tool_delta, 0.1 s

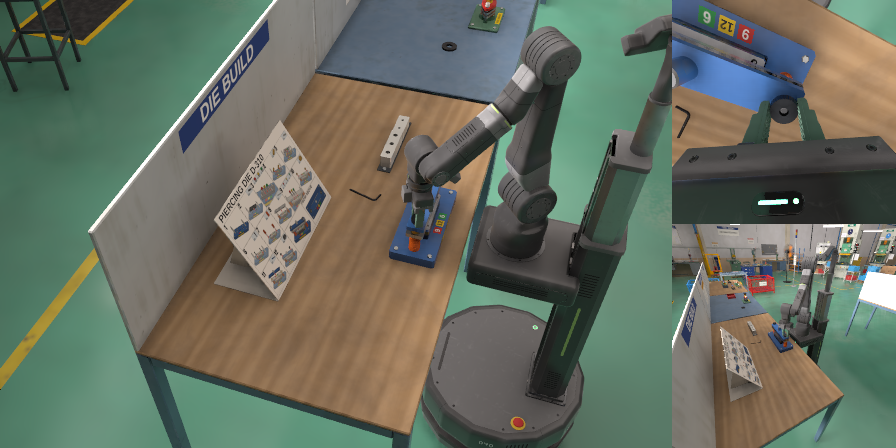R 197 1345 1321, 1 100 0, 14 0 -99, 31. Base. Camera 1493, -1 72 70, 100 2 0

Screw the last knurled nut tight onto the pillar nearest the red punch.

R499500501500500555469 B500500500
